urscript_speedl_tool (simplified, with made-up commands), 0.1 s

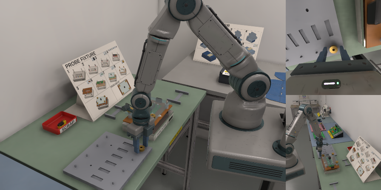R -7 690 822, 0 100 -1, 65 1 76, 42. Base. Camera 725, 0 48 88, 100 0 0

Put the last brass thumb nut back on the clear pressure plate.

speedl(in_tool([0.003, -0.002, 0.005, 0.00, 0.00, 0.00]), a=5)
rq_move(158)
set_base([0.000, 0.000, 0.00])
